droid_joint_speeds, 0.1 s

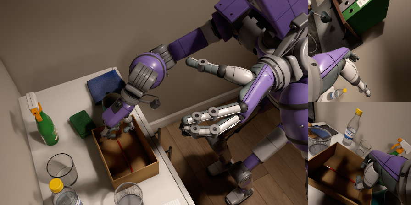R joints 89 18 -43 99 29 -98 45, 608 -50 894, 0 6 -100, 100 2 0, 15, tips 17 26 107, 17 68 108, 7 44 74, -10 40 66. L joints 125 48 -34 122 39 -98 142, 539 205 1340, 85 -53 1, -53 -84 13, 96, tips 15 12 123, 21 -106 124, 4 -106 125, -13 -107 122. Torso joints 325. Camera 723 452 1690, -27 -56 -78, -90 44 0

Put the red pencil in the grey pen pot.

[-0.22, 0.00, -0.09, -0.06, -0.16, 0.25, 0.02, 0.83, 0.000, 0.000, 0.000, 0.003, -0.036, 0.002, 0.000, 0.000, 0.000, 0.000, 0.000, 0.000, 0.00, 0.00, 0.00, 0.00, 0.00, 0.00, 0.00, 0.00, 0.000, 0.000, 0.000, 0.000, 0.000, 0.000, 0.000, 0.000, 0.000, 0.000, 0.000, 0.000, 0.000]
